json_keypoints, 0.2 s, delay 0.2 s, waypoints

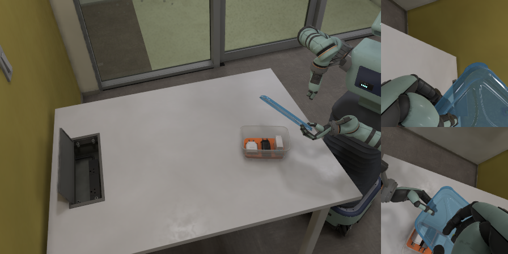R 520 -112 403, -43 -32 -85, 81 29 -52, 10, tips 15 23 90, 15 56 92, 5 37 62. L 572 -89 262, 37 -85 38, -80 -8 59, 0, tips 13 -33 103, 18 -44 105, 4 -43 105. Base. Camera 1626 385 1316, -47 -54 -69, -72 70 -5
{"right": {"points": [571.7, -74.4, 504.8, 508.2, -116.7, 411.0, 532.5, -108.0, 395.4], "thumb": [14.7, 23.5, 90.3], "index": [14.9, 55.7, 92.2], "middle": [5.4, 36.7, 62.2]}, "left": {"points": [528.0, 12.7, 215.7, 564.5, -89.7, 267.6, 580.5, -88.0, 255.8], "thumb": [13.5, -33.3, 103.4], "index": [17.6, -44.0, 104.8], "middle": [3.8, -42.9, 105.0]}, "base": [0.0, 0.0, 0.000]}

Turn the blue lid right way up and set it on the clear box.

{"right": {"points": [572.0, -75.0, 504.6, 507.8, -117.2, 411.2, 532.8, -108.3, 395.1], "thumb": [14.8, 23.4, 90.4], "middle": [5.4, 36.7, 62.3]}, "left": {"points": [504.7, -19.6, 229.6, 551.3, -121.4, 273.9, 565.2, -119.3, 259.7], "thumb": [15.5, -67.3, 82.4], "index": [15.7, -19.1, 89.8], "middle": [4.5, -27.6, 95.5]}, "base": [0.0, -0.4, 0.001]}
